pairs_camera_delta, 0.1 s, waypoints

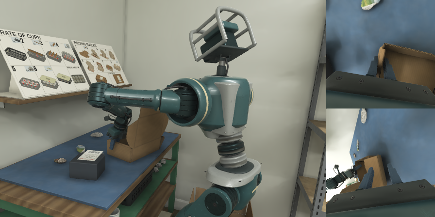R -37 85 1526, -69 68 -24, 35 61 72, 40. L -262 202 1243, -33 87 36, 56 -13 82, 17. Base. Camera 518, 6 -98 -19

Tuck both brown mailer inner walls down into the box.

R: position x=+0 y=+0 z=+0 rotation rx=+0.5 ry=+0.4 rz=-0.3 | L: position x=+0 y=+9 z=+2 rotation rx=+0.1 ry=-0.1 rz=-0.1 grip=-1 | base forward=+0 left=+0 turn_left=+0.0
